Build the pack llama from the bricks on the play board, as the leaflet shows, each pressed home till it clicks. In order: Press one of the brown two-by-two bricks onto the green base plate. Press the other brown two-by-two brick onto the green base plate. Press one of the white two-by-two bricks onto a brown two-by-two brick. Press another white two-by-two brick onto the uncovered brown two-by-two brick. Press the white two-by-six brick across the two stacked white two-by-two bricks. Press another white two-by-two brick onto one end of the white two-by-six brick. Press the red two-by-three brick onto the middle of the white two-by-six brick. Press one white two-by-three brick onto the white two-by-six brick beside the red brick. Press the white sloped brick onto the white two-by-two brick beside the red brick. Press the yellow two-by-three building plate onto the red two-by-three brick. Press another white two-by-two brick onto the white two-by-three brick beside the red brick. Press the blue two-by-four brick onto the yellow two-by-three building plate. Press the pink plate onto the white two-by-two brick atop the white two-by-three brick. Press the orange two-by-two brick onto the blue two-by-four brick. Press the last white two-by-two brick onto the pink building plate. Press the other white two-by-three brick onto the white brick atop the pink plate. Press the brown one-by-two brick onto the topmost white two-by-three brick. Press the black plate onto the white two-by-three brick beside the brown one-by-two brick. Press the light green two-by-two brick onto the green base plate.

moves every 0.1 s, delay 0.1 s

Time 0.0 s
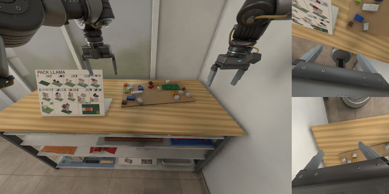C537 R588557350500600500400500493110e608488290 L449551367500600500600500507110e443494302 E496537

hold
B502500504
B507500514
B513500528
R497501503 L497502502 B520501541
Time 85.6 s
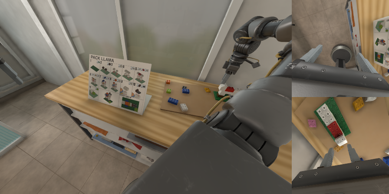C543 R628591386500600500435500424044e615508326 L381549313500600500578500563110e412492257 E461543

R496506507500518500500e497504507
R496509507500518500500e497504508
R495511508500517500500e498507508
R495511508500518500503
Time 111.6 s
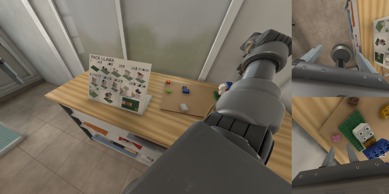C543 R663605394500600499423500436038e610534345 L381549313500600500578500563110e412492257 E461543

R505510503
hold
R499500501
hold
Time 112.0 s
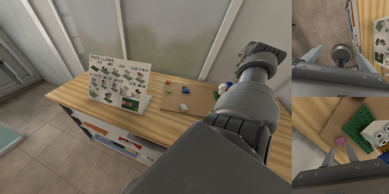C543 R664607395500600500421500438038e611538346 L381549313500600500578500563110e412492257 E461543

R500502500
R500508500
R500516500
R500523500
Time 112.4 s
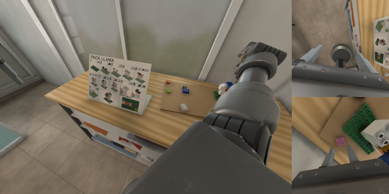C543 R664611395500600500421500438038e612539345 L381549313500600500578500563110e412492257 E461543

R499525500
R500518500
R500509500
hold
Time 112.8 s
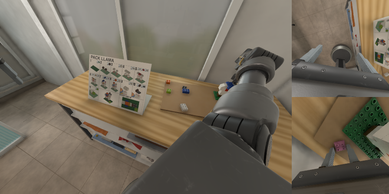C543 R664619395500600500421500438038e612543345 L381549313500600500578500563110e412492257 E461543

hold
hold
R500500500500500500462
hold
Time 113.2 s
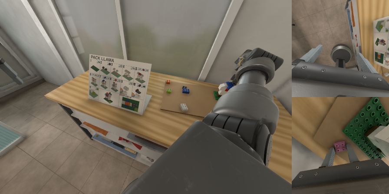C543 R664619395500600500421500438037e613543345 L381549313500600500578500563110e412492257 E461543

hold
hold
R500496500
R500490500
